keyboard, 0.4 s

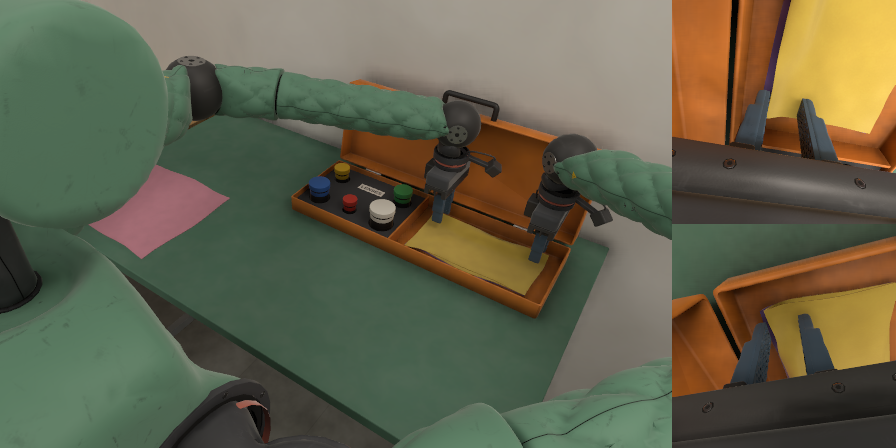R 404 679 765, 0 100 0, -57 0 -82, 28. L 233 678 883, 0 100 0, -57 0 -82, 28. Camera 714, 1 63 78, 100 -1 0

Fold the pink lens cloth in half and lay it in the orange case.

R> a16 r48 s13 z14 L> a15 r48 s12 z14
